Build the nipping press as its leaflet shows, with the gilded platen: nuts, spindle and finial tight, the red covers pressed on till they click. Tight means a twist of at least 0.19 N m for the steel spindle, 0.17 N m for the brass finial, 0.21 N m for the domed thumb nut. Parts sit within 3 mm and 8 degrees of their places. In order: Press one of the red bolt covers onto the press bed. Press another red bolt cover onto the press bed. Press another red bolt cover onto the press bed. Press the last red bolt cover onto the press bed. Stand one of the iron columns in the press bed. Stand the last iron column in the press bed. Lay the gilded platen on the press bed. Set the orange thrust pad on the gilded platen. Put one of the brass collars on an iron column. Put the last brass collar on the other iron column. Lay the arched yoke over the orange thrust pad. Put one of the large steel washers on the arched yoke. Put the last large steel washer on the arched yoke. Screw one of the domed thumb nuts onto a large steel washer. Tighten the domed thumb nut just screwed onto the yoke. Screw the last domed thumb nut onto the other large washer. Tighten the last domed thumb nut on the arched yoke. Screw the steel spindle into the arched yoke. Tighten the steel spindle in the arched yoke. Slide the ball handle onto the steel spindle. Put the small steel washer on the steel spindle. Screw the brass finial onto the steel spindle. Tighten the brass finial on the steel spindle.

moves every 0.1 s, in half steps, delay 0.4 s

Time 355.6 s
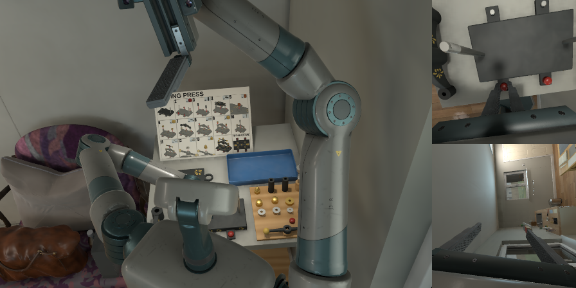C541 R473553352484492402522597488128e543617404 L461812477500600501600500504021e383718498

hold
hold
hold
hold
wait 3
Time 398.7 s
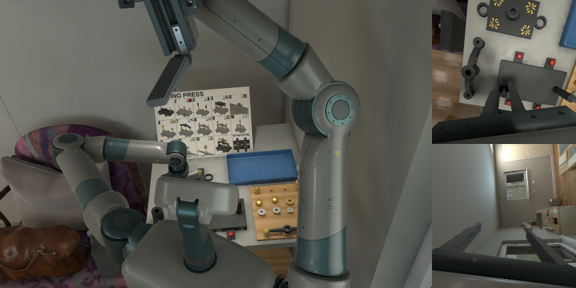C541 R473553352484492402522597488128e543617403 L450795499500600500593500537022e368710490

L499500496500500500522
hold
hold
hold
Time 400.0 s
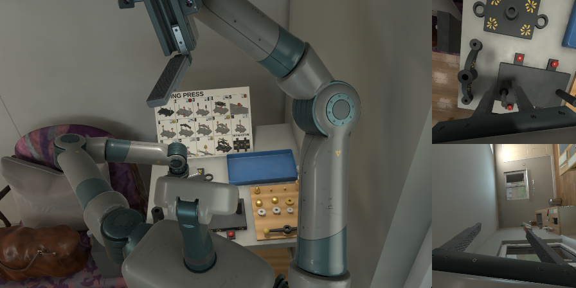C541 R473553352484491402522597488128e543617403 L450798502500600500594500534044e369710490

L487516632502526502500
L486516630e552504529
L487514622
L489514607
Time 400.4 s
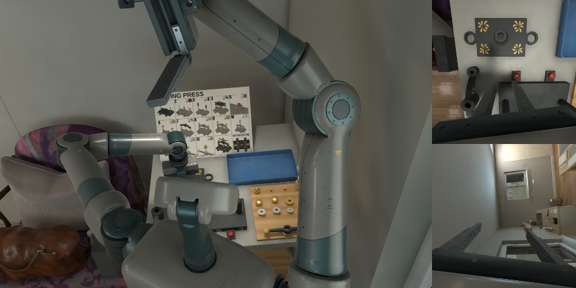C541 R473553353484491402522597488128e543617403 L448800521500600499599500516044e371711492

L491514580
L495514552
L496508528502500500500
hold
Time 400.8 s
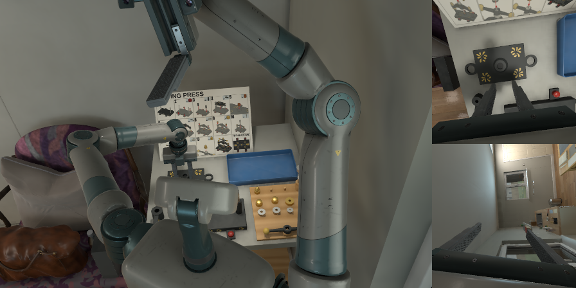C541 R473553352484491402522597488128e543617403 L446803541500600499600500505044e378712496

hold
hold
hold
L502506498
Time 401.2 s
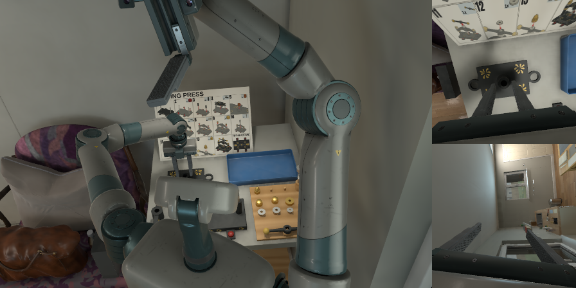C541 R473553352484491402522597488128e543617403 L444806553500600499600500504044e384713498

L502512498
L502520498
L502522498
L502520498
L502516498
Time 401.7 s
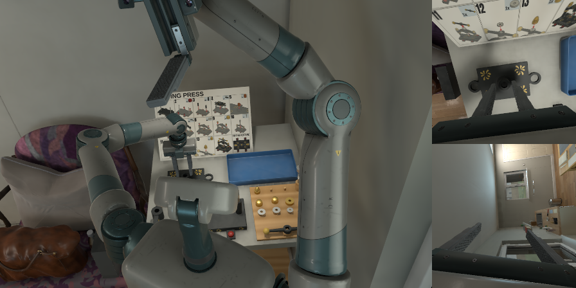C541 R473553352484491402522597488128e543617403 L444806553500600500600500504044e384713498

hold
hold
hold
hold
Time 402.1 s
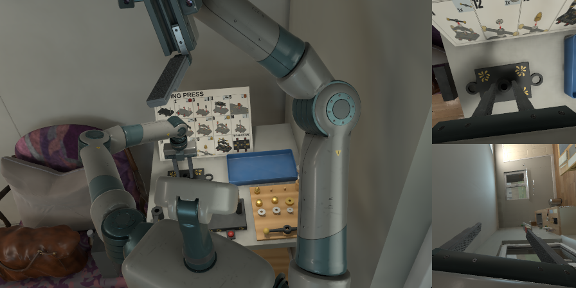C541 R473553352484491402522597488128e543617403 L445810553500600500600500504044e385715499

L502498498502502500460
L502498498502502500460
L500498498500500500460
L500498498500500500490
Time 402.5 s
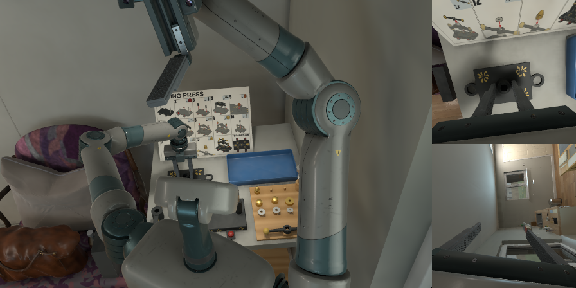C541 R473553352484491402522597488128e543617403 L445811553500600500600500504044e385716499

L502494498500500500490
L501478496500500500490
L504458491
L513426477
L524400460
L537382436
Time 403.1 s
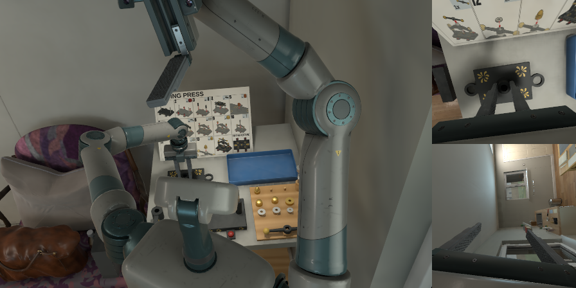C541 R473553352484492402522597488128e543617403 L445811553500600500600500504034e385716499

L546382420
L552390410e491460498
L554402404500500500500e498462500
L557410399e507464503
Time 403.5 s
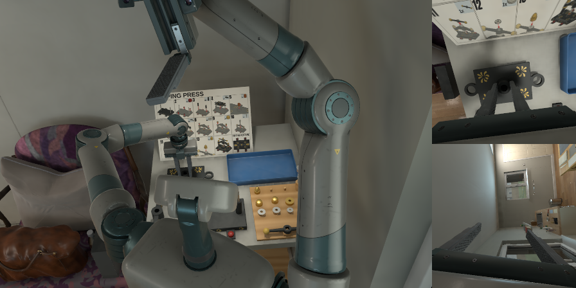C541 R473553353484491402522597488128e543617403 L446804551500600500600500504034e383713498

L560414394e512470506
L563420389e518470508
L564426385e527472512
L566438383500500500500e534472515
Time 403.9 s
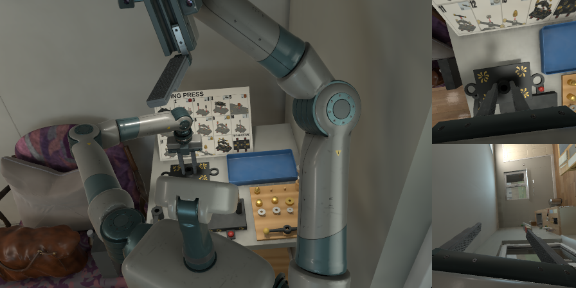C541 R473553352484491402522597488128e543617403 L453788538500600500600500504034e380706497

L566450383e539478518
L559478390e543490519
L551506407e543506519
L536544434e538524516
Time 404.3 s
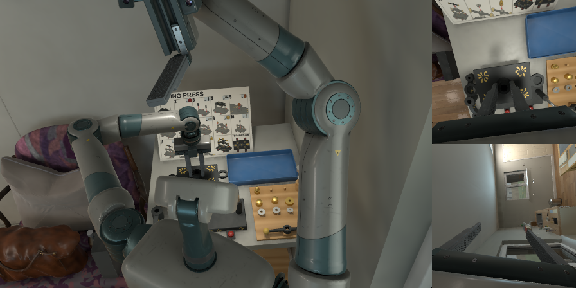C541 R473553353485491402522597488128e543617403 L464775519500600501600500504034e383700498

L520570463e525536511
L510574481e516534509
L502562491e509532502
L501536494e502518502
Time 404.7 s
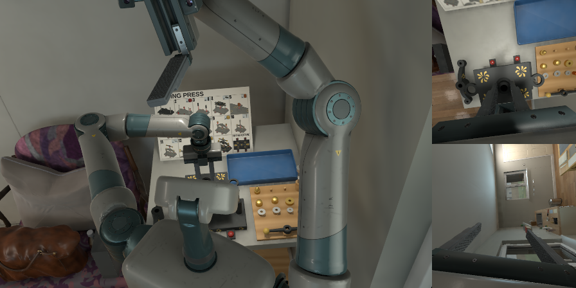C541 R473553352484491402522597488128e543617403 L472773505500600501600500504034e388699501

Le500510500
hold
hold
hold
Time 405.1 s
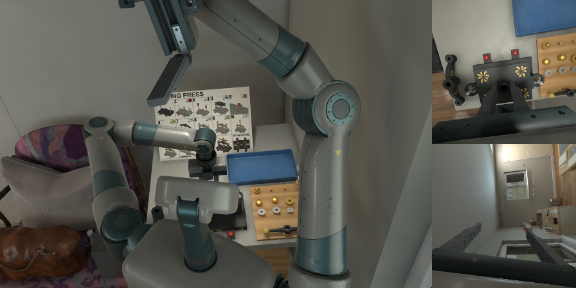C541 R473553353484491402522597488128e543617403 L475786501500600500600500504034e391706502

hold
L502494498500498500500
L501498496
L501500496
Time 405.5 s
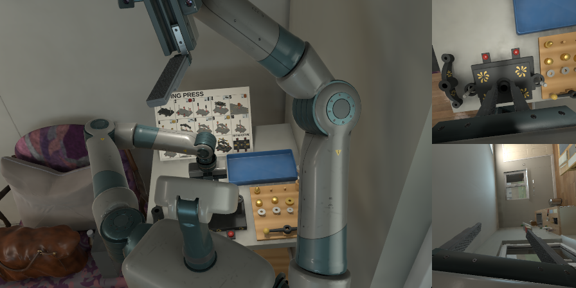C541 R473553352485491402522597488128e543617403 L475788500500600500600500504034e391706502

L501502496
L501502496
L501502496
hold
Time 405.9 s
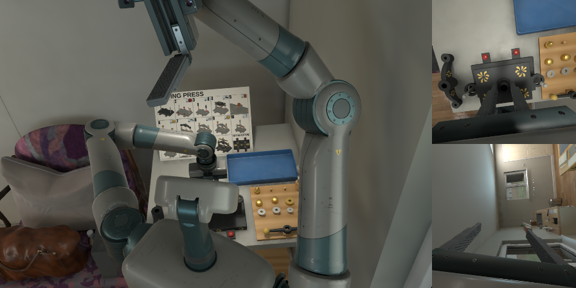C541 R473553353484491402522597488128e543617403 L475788500500600500600500505034e391707502

hold
hold
hold
L502498498498500500500
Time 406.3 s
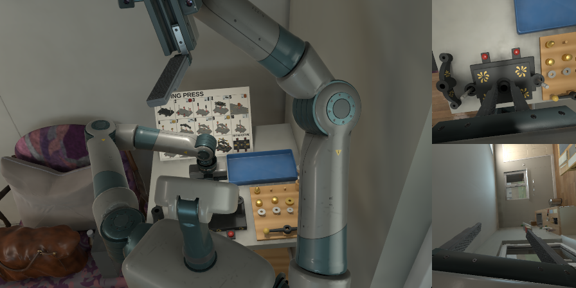C541 R473553353484491402522597488128e543617403 L475790500500600500600500505034e392708502

L502506498498502500500
L502520498
L501532496
L501546496e504522501
L499554496e506526501
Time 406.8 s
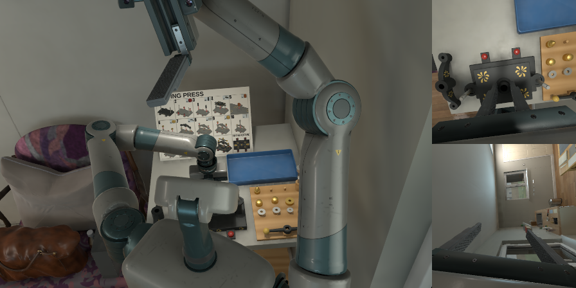C541 R473553353484491402522597488128e543617403 L475791500500600500600500505034e392708502

L499550496e506524501
L499542496e508524500
L501526496e506516501
L501514496e506510501
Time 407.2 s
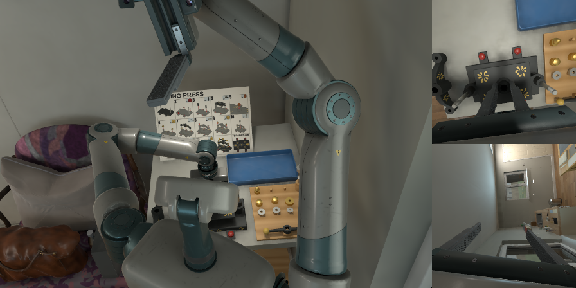C541 R473553353484491402522597488128e543617403 L475798500500600499600500504034e392711502

Le504502501
hold
hold
hold
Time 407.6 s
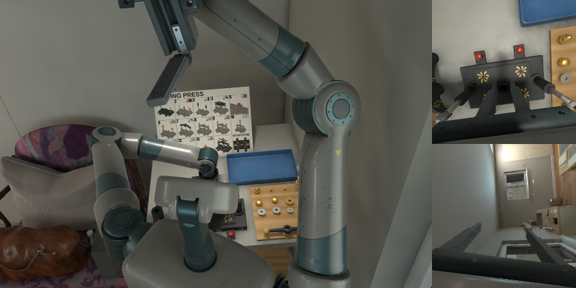C541 R473553353484491402522597488128e543617403 L475806500500600499600500504034e393715502

hold
hold
L502490498
hold
hold
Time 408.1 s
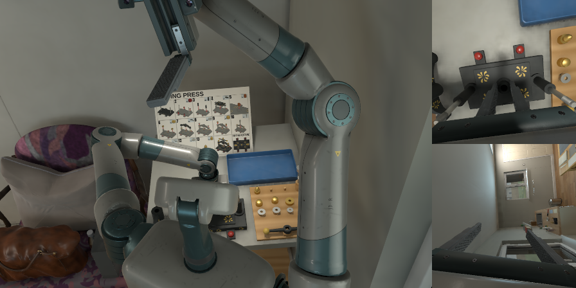C541 R473553352484491402522597488128e543617403 L475806500500600499600500504034e394715502

hold
L501490496
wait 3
L502490498500500500510
L502498498
L499500496
L499494496
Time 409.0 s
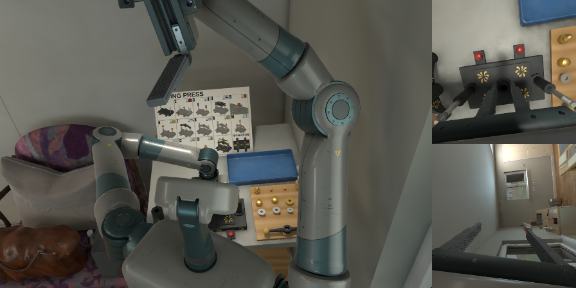C541 R473553353484491402522597488128e543617403 L475806500500600499600500504034e394715502

L502474498
L515446493
L537422481
L567412470
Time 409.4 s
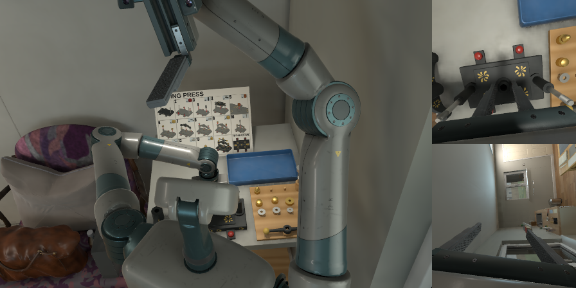C541 R473553352484492402522597488128e543617403 L475805500500600499600500504044e394715502

L597420460
L619440457500496500500e624472530
L634460457498492500500
L642478464497480497500
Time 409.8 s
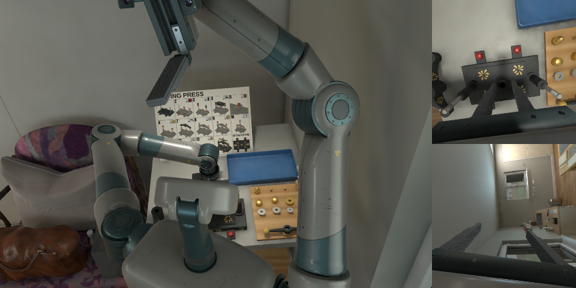C541 R473553353484491402522597488128e543617403 L477799499500600499600500504044e395712503

L645492469493468495500
L647504481492458492500
L649512489490454492500
L648522501490452492500
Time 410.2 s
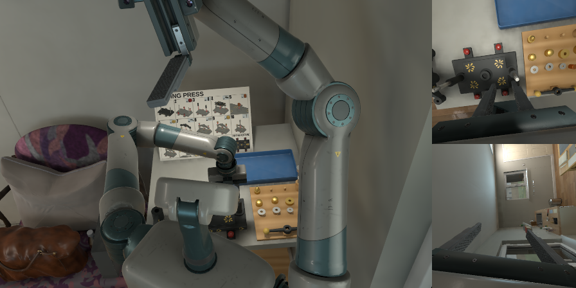C541 R474553352484492402522597488128e543617403 L497788493500600499600500507044e417708508

L648528512488452492500
L644536521488452492500e613536481
L640542530488452494500
L629548535488452494500
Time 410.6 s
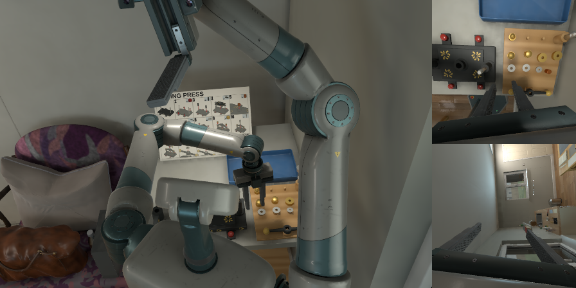C541 R473553352485492402522597488128e542617403 L517788490503600495597498526044e433710509

L615554536488456494500
L587554530493466495500
L558550520
L531538511
